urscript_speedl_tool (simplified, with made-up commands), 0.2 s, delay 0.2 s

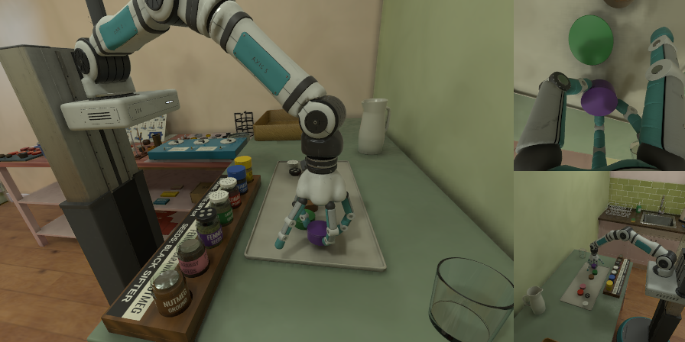R 112 343 432, 0 100 0, 69 0 -72, 51, tips 0 -33 146, 102 -33 138, 20 27 146, -20 28 146, -101 -33 139. Base. Camera 390, -4 40 92, 100 9 0

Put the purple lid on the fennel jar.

speedl(in_tool([-0.117, -0.103, -0.153, -0.01, 0.00, 0.38]), a=5)
rq_move(196)
set_thumb([0.000, 0.000, 0.000])
set_index([-0.015, 0.005, 0.009])
set_middle([0.000, 0.000, 0.000])
set_ring([0.000, 0.000, 0.000])
set_little([-0.006, -0.002, -0.004])
set_base([0.000, 0.000, 0.00])
